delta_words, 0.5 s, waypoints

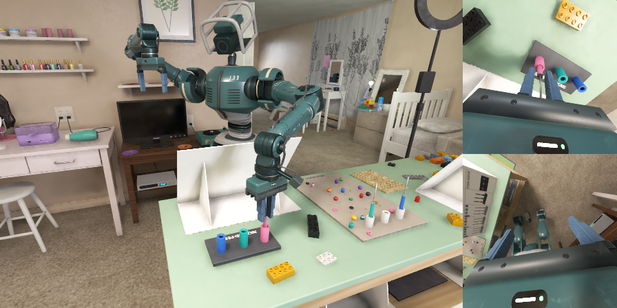R -319 100 1044, 0 100 0, -88 0 47, 110. L 94 405 596, 0 100 -1, -82 -1 -57, 21. Base. Camera 504, 0 35 94, 100 1 0

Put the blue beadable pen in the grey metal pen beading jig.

R right 0 L up 19 tipaway 0 open 8 B500500500
